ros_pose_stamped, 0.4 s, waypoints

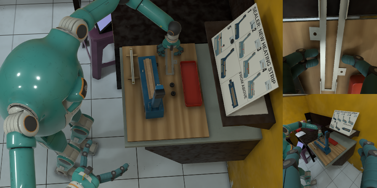R 412 -277 547, 24 93 -30, 97 -26 -4, 126, tips 0 -75 146, 12 74 147, -12 74 147. L 420 518 16, -1 -1 -100, 94 33 -1, 46, tips 0 32 130, 12 -31 131, -12 -31 131. Base. Camera 634 -633 1816, -14 43 -89, 94 34 2
right_pose: {position: {x: 0.4124, y: -0.2769, z: 0.5466}, orientation: {x: -0.645, y: -0.481, z: -0.462, w: 0.373}}
right_gripper: {position: 0.1261}
right_thumb: {thumb_x: 0.0000, thumb_y: -0.0749, thumb_z: 0.1456}
right_index: {index_x: 0.0115, index_y: 0.0736, index_z: 0.1467}
right_middle: {middle_x: -0.0115, middle_y: 0.0736, middle_z: 0.1467}
left_pose: {position: {x: 0.4202, y: 0.5182, z: 0.0162}, orientation: {x: -0.579, y: -0.815, z: 0.007, w: 0.001}}
left_gripper: {position: 0.0462}
left_thumb: {thumb_x: 0.0000, thumb_y: 0.0324, thumb_z: 0.1298}
left_index: {index_x: 0.0115, index_y: -0.0309, index_z: 0.1308}
left_middle: {middle_x: -0.0115, middle_y: -0.0309, middle_z: 0.1309}
base: {forward: 0.0000, left: 0.0000, turn_left: 0.000}

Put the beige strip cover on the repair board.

right_pose: {position: {x: 0.4119, y: -0.2770, z: 0.5472}, orientation: {x: -0.645, y: -0.481, z: -0.462, w: 0.373}}
left_pose: {position: {x: 0.4101, y: 0.4978, z: 0.0872}, orientation: {x: -0.565, y: -0.825, z: 0.010, w: 0.006}}
left_gripper: {position: 0.0466}
left_thumb: {thumb_x: 0.0000, thumb_y: 0.0330, thumb_z: 0.1299}
left_index: {index_x: 0.0115, index_y: -0.0314, index_z: 0.1307}
left_middle: {middle_x: -0.0115, middle_y: -0.0314, middle_z: 0.1308}
base: {forward: -0.0001, left: 0.0001, turn_left: 0.000}
